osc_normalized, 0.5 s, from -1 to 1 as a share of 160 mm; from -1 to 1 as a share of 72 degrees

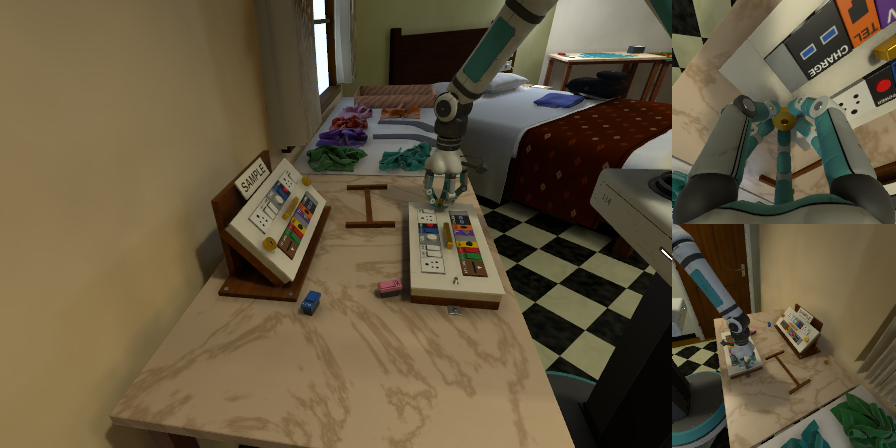R 417 -313 849, 0 0 -100, 100 -4 0, 26, tips 0 -21 147, 20 -7 147, 13 17 147, -12 17 147, -19 -6 146. Base. Camera 541 583 1294, 17 -84 -51, -99 -17 -5

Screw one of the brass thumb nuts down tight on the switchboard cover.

[0.000, 0.003, 0.069, 0.001, 0.000, 0.003, 0.57, 0.000, -0.044, 0.000, 0.044, -0.016, 0.005, 0.035, 0.040, 0.005, -0.033, 0.035, 0.003, -0.045, -0.013, 0.006, 0.000, 0.000, 0.000]
